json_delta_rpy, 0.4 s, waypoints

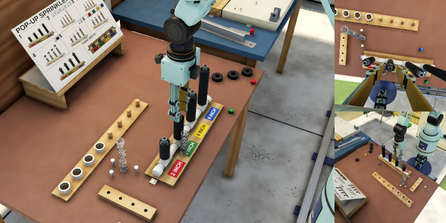R 669 -40 189, 0 0 -100, 0 -100 0, 48. Camera 251 834 1109, 34 -64 -69, -88 -47 0

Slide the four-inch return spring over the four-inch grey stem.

{"arm": {"position": {"x": -15.2, "y": 11.4, "z": 36.7}, "rotation": {"roll": -0.2, "pitch": 0.1, "yaw": -9.1}, "grip": 0.31}}
